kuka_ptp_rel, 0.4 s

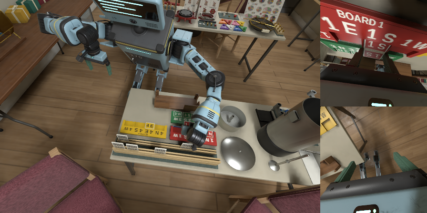R joints 150 38 -88 117 -64 96 -99, 409 -141 242, 0 0 -100, 0 -100 0, 110. L joints 131 50 -119 65 119 -108 21, 476 440 37, -63 -12 -76, 19 -98 0, 56. Torso joints 295. Base. Camera 923 343 833, -55 -12 -83, -30 95 6

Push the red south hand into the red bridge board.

R: PTP_REL {A1 -0.02, A2 0.04, A3 0.00, A4 -0.01, A5 -0.01, A6 0.00, A7 -0.05}
L: PTP_REL {A1 -0.31, A2 -0.71, A3 -0.03, A4 -1.03, A5 -0.08, A6 -0.41, A7 -0.19}
L: GRIP(70.9)
